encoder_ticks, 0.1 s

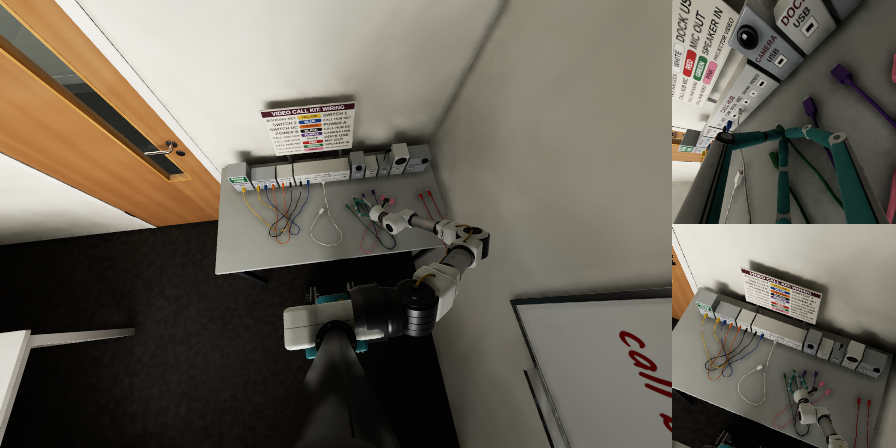R joints 48 56 -97 80 -103 -14 -8, 601 -206 31, 74 45 -50, -43 -27 -86, 6, tips 0 -9 198, 9 4 199, -9 4 199. Torso joints 484. Base. Camera 32 -17 1203, 36 -4 -93, -13 -99 0
2591,2690,948,2961,881,1888,1961,6,0,-9,198,9,4,199,-9,4,199,484,0,0,2048

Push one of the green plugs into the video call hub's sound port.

2532,2707,1030,3019,1086,1906,1729,2,0,-10,198,6,3,198,-6,4,198,484,0,0,2048
